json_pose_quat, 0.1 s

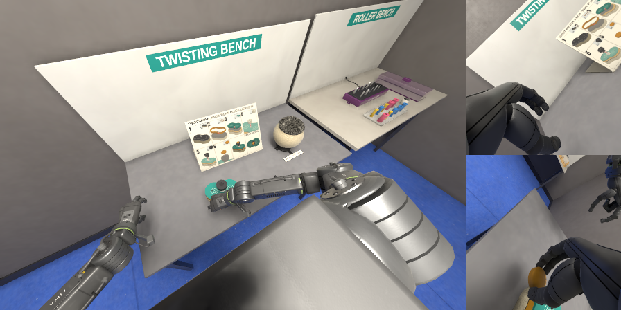R 363 -114 93, 31 -7 -95, 21 98 -1, 26, tips 13 18 104, 20 58 106, 6 57 105, -8 35 47, -18 34 43. L 468 150 191, 43 -7 -90, -84 32 -43, 41, tips 12 -12 104, 20 -66 106, 5 -67 105, -8 -34 55, -18 -33 50. Base. Head -31 52. Camera 116 -39 790, 53 -32 -79, -52 -85 0
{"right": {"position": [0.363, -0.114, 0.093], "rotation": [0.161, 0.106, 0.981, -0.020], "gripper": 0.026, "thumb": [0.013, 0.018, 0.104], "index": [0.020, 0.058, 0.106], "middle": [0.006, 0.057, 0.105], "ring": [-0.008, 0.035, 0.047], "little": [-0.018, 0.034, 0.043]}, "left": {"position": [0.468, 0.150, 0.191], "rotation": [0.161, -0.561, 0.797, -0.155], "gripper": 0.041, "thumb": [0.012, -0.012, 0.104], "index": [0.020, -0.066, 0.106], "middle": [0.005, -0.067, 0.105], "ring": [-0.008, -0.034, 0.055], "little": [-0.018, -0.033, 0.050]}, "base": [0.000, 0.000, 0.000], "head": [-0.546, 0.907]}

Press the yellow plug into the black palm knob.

{"right": {"position": [0.402, -0.143, 0.142], "rotation": [0.158, 0.105, 0.982, -0.023], "gripper": 0.012, "thumb": [0.013, 0.032, 0.101], "index": [0.019, 0.050, 0.104], "middle": [0.005, 0.051, 0.103]}, "left": {"position": [0.469, 0.150, 0.191], "gripper": 0.042, "little": [-0.017, -0.033, 0.049]}, "head": [-0.545, 0.907]}
